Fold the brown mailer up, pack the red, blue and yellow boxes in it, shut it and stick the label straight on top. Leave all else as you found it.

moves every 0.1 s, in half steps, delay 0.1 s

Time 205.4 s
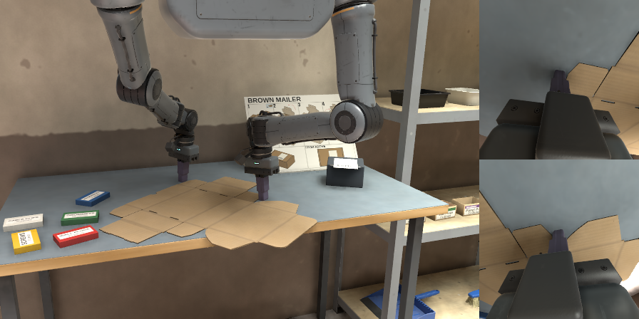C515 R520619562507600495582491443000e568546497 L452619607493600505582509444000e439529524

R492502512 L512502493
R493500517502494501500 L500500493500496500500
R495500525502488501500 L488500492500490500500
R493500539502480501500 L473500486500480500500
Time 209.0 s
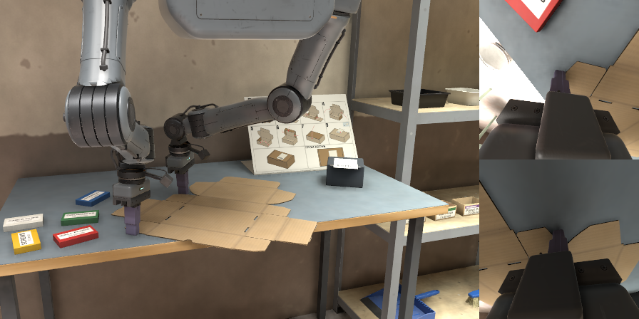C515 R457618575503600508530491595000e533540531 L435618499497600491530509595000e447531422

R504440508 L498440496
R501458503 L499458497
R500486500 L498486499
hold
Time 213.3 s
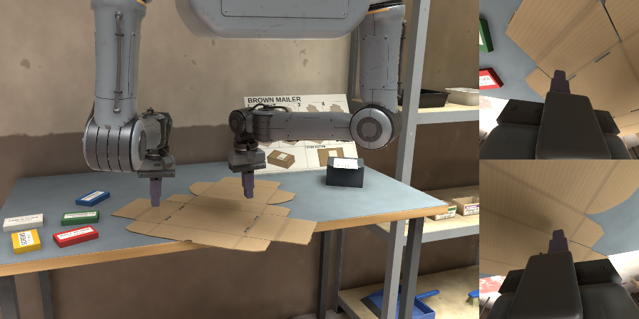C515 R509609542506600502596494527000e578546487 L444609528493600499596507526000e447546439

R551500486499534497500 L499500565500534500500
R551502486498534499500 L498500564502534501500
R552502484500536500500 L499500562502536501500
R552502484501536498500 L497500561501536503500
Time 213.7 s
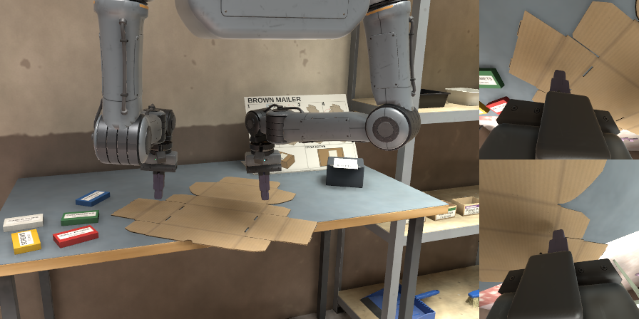C515 R521609539507600499600493501000e585545481 L444610543493600500600507499000e446547453

R552502487499534497500 L498500564499534502500
R552502487499532497500 L499500569500530500500
R551504486501528498500 L499502569502524501500
R545516487501516498500 L499516555502514501500
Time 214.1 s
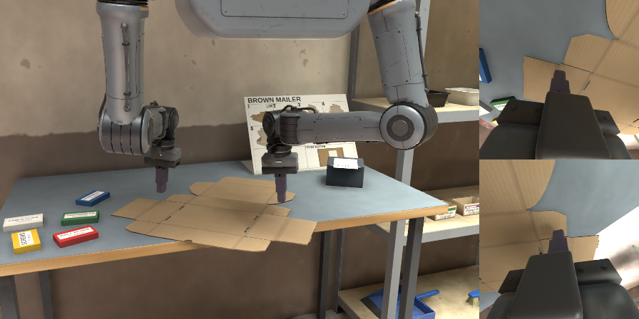C515 R532610536507600497596492475000e591543474 L444610558492600502596508473000e445545467

R534530489 L500530539500504500500
R516542494 L501540520
R501544498 L503542507
R497526501 L501526498
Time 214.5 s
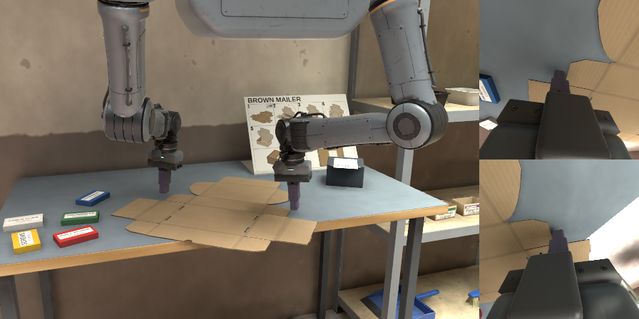C515 R540616533508600497594492468000e590542467 L444616567492600502594508467000e443541478

R500508500500500500500 L498508499
R500504500
hold
hold
R496504502 L504504498
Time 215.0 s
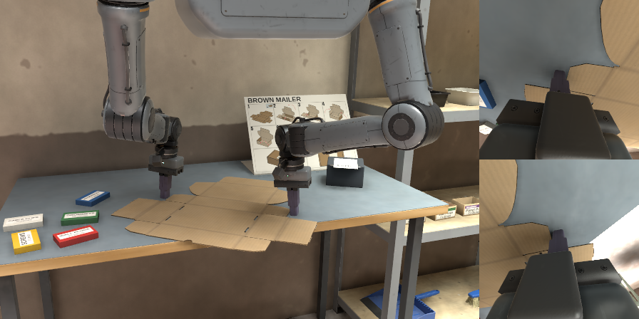C515 R540619533508600497594492468000e589542467 L444619567492600503594508467000e443541478

R492502504 L508502496
R489502505 L511502495
R487500505 L511500495
R488500514500496500500 L504500491500496500500
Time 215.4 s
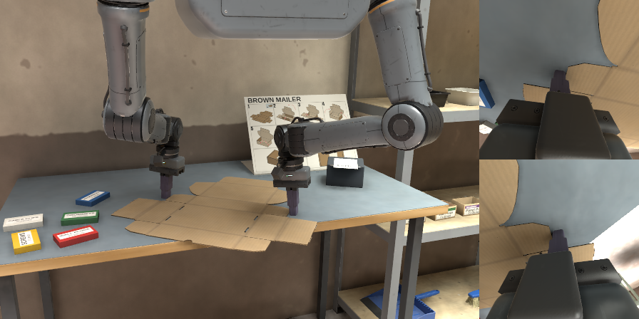C515 R539619534508600497594491468000e589542468 L445619566492600503594509468000e443541478

R495500521500490500500 L492500487500490500500
R495500540502482501500 L484500482500484500500
R490500554502478501500 L478500475500478500500
R486500568502474501500 L474500475498474499500
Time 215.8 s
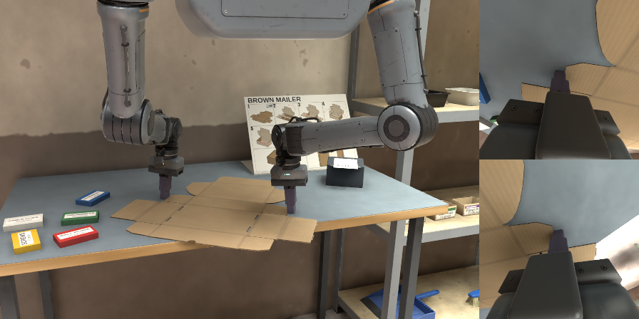C515 R538619538509600497596490475000e587544471 L444619564491600503596509474000e443542475

R482500577501472503500 L471500478498472499500
R478500579502472504500 L474500482500474500500
R475500580503474502500 L475500488500476500500
R472500577502476501500 L476500493500476500500
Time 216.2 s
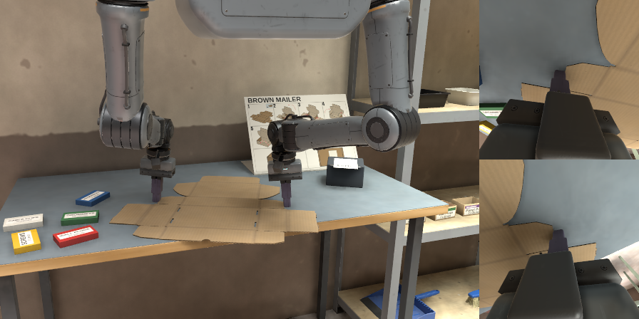C515 R536619552509600499599491494000e581546480 L438619558491600501599509494000e443544470

R471502579502478501500 L479500495500478500500
R469500574502478501500 L482500498500480500500
R471500572501478503500 L484500502500480500500
R467502574502480504500 L482500505500480500500
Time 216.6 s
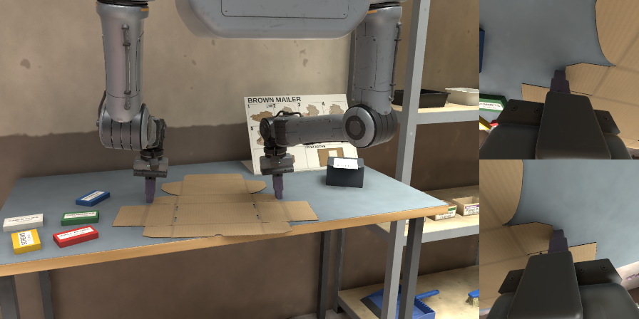C515 R531619567510599500599490511000e573547493 L434619557492600499599508511000e443544470

R465502573503480502500 L482500505500480500500
R466502569503482502500 L486500507500482500500
R467502562503484502500 L486500510500484500500
R473502547503488502500 L490500508500488500500
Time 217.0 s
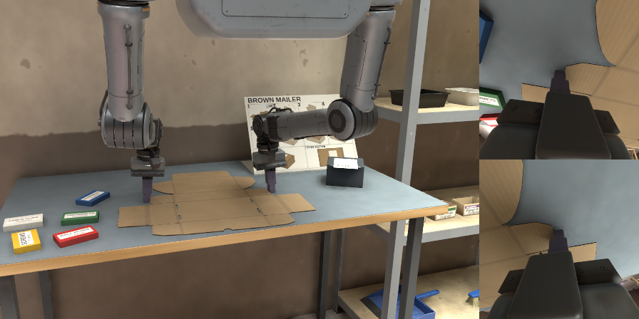C515 R526618581510600501596490525000e566545505 L431619558492600498597508525000e444543471

R480502533502492504500 L494500505500492500500
R487500515
R491500506502498501500
hold
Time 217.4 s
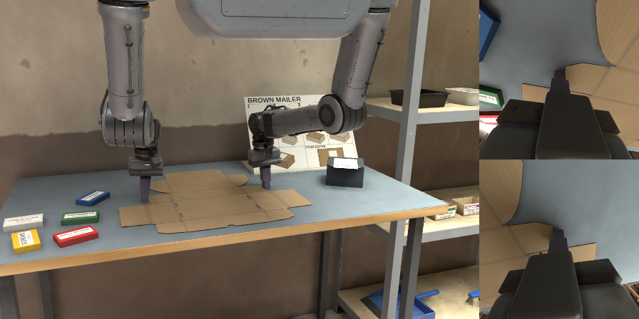C515 R523619588509600502595491531000e563543511 L430619558492600497595508531000e444543473

hold
R494500501499496502500 L499502502500504500500
R496502499499492502500 L501502503500508500500
R496502499500490500500 L503502502500510500500
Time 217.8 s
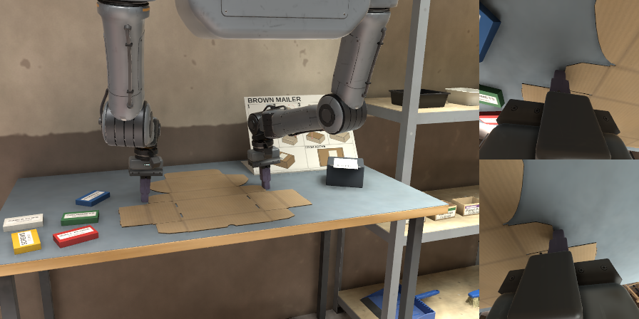C515 R523619589509600502594491532000e563543511 L430619558492600497595508530000e443543473

R497502498502490501500 L503502502502510501500
R495498497513494509500 L506498502515506503500
R492492497524496514500 L509492504528504505500
R490488493529496517500 L512488501535504502500
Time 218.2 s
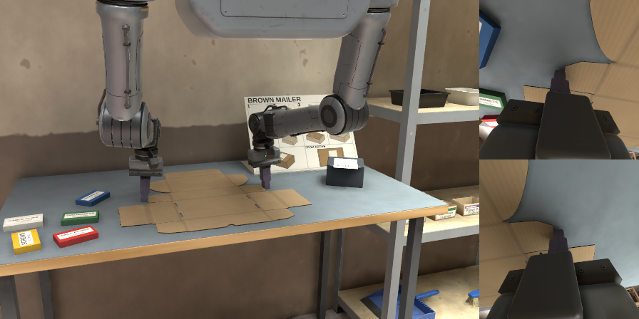C515 R523618589507600507593491536000e565544509 L429618559490600502596509525000e443544470

R489484495527500521500 L511484502536500498500
R487482494515512520500 L513482502524488492500
R488482492502522516500 L513482502511478488500
R485478494488514507500 L517478507493486488500
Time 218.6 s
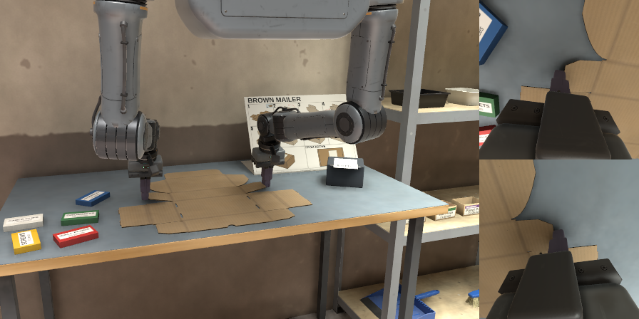C515 R523615588495597524595497531000e571546498 L431615558490597523595503530000e444546457

R477472494479502498500 L522472510481498489500
R466468494476492493500 L533468515475508490500
R455468489474488492500 L545468516475512490500
R437476479477492494500 L564476519478508493500
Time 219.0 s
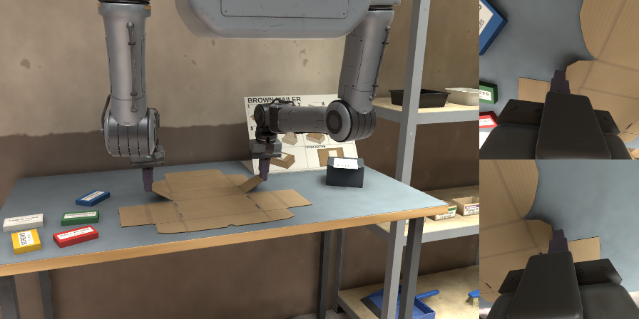C515 R519609587497599512596500527000e564545501 L434609560496599511594500534000e448545464

R423490472485498497500 L580488525486502493500
R427502472492500497500 L575500522493500496500
R434512477 L566512521
R446526483 L554528517500500500500
